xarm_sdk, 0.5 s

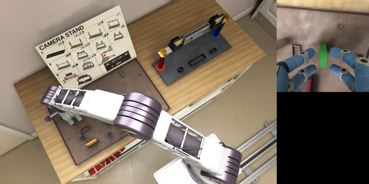R 797 392 72, -1 1 -100, 100 9 -1, 26, tips 18 -22 147, 18 21 146, -18 21 147, -18 -21 147. Camera 418 272 1097, 29 -19 -94, -54 -84 0
arm.set_servo_cartesian([796.7, 391.6, 72.0, -179.7, -0.3, 95.0])
arm.set_gripper_position(178)
arm.move_thumb(17.9, -21.5, 147.0)
arm.move_index(18.4, 20.9, 146.4)
arm.move_middle(-18.4, 21.2, 146.5)
arm.move_ring(-18.4, -21.1, 146.7)

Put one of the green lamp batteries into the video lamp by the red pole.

arm.set_servo_cartesian([796.9, 391.7, 66.4, -179.7, -0.3, 95.0])
arm.set_gripper_position(124)
arm.move_thumb(18.9, -15.5, 147.0)
arm.move_index(18.4, 15.9, 146.4)
arm.move_middle(-18.4, 16.2, 146.5)
arm.move_ring(-18.4, -16.1, 146.7)
